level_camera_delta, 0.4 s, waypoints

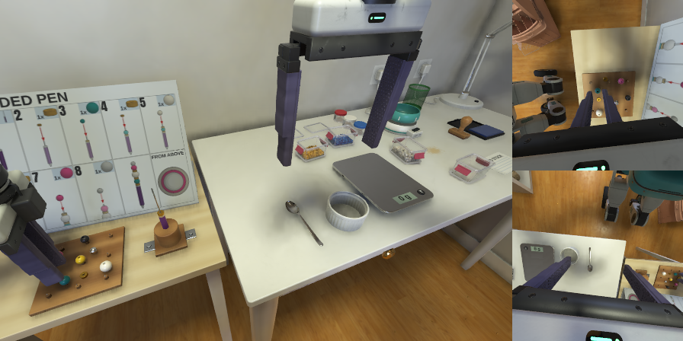R 103 173 280, 0 100 0, -95 0 -32, 128. L -347 380 215, 0 100 0, -46 0 89, 24. Base. Camera 1195, 0 61 79, 100 0 0

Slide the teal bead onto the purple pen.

R500500500 L500532500500500500500 B500500500
